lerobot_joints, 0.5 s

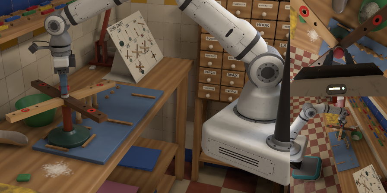R joints -32 45 72 0 63 165, 613 350 1014, 0 0 -100, 74 -67 0, 34. Torso joints 543. Base. Camera -372 1139 1539, 57 -71 -41, -78 -62 -1
{"j1.pos": -32.4, "j2.pos": 44.6, "j3.pos": 72.3, "j4.pos": -0.1, "j5.pos": 63.2, "j6.pos": 164.7, "grip.pos": 31, "t1.pos": 542.6, "forward.pos": 0.0, "left.pos": 0.0, "turn_left.pos": 0.0}

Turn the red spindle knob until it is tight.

{"j1.pos": -32.4, "j2.pos": 44.6, "j3.pos": 72.3, "j4.pos": -0.1, "j5.pos": 63.2, "j6.pos": 164.7, "grip.pos": 41, "t1.pos": 542.6, "forward.pos": 0.2, "left.pos": 0.0, "turn_left.pos": 0.0}
